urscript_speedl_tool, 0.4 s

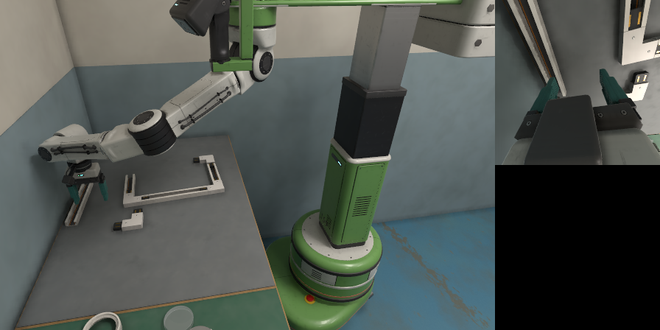R -529 659 860, 1 100 0, 98 -1 21, 81. Base. Camera 718, 0 52 85, 100 0 0

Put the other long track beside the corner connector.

speedl(in_tool([-0.033, -0.036, -0.001, 0.01, 0.00, 0.03]), a=5)
rq_move(34)
set_base([0.000, 0.000, 0.000])
